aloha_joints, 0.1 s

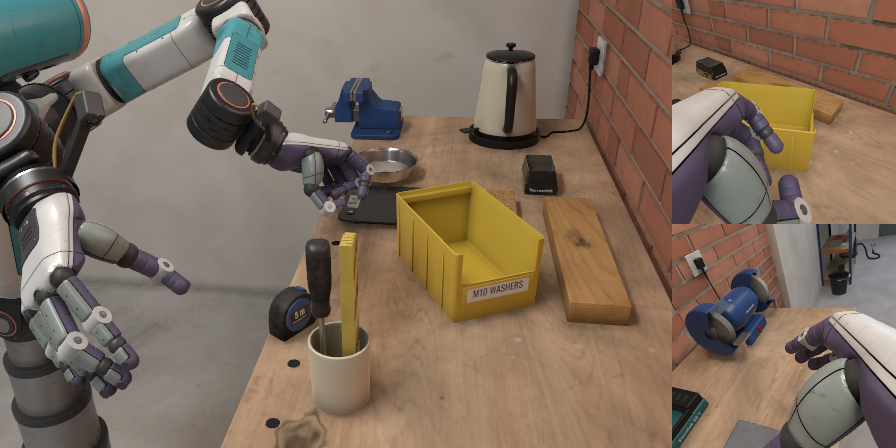R joints 68 82 -32 124 -135 101 -52, 495 -461 300, 77 3 -64, 3 -100 0, 93, tips 15 -10 122, 21 103 119, 4 105 123, -13 105 119, -28 102 98. L joints 122 12 -107 101 -120 87 -23, 602 -53 212, 54 -34 -77, -59 -80 -6, 9, tips 17 -28 104, 18 -67 105, 6 -36 87, -9 -31 78, -18 -32 70. Torso joints 352. Camera 733 -882 616, -17 87 -46, 98 17 -3
[2.126, 0.207, -1.872, 1.759, -2.086, 1.512, -0.399, 0.09, 0.017, -0.028, 0.104, 0.018, -0.067, 0.105, 0.006, -0.036, 0.087, -0.009, -0.031, 0.078, -0.018, -0.032, 0.070, 1.182, 1.435, -0.567, 2.171, -2.363, 1.758, -0.902, 1.00, 0.015, -0.010, 0.122, 0.021, 0.103, 0.119, 0.004, 0.105, 0.123, -0.013, 0.105, 0.119, -0.028, 0.102, 0.098, 0.352]

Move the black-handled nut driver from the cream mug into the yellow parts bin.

[2.125, 0.039, -1.849, 1.718, -2.071, 1.655, -0.165, 0.09, 0.018, -0.028, 0.105, 0.018, -0.067, 0.105, 0.006, -0.036, 0.087, -0.009, -0.031, 0.077, -0.018, -0.033, 0.070, 1.182, 1.430, -0.568, 2.167, -2.366, 1.756, -0.905, 1.00, 0.015, -0.010, 0.122, 0.021, 0.103, 0.119, 0.004, 0.105, 0.123, -0.013, 0.105, 0.119, -0.028, 0.101, 0.098, 0.352]
